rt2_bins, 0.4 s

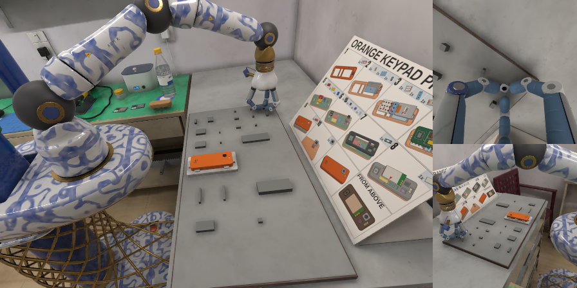R 644 163 20, 0 0 -100, 100 -8 0, 19, tips 0 -18 133, 15 9 132, -15 8 132. Base. Camera 373 -513 453, 8 77 -63, 97 -21 -12

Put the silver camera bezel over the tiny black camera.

0 128 128 125 128 128 128 220 128 128 128 128 128 128 128 128 128 128 128 128
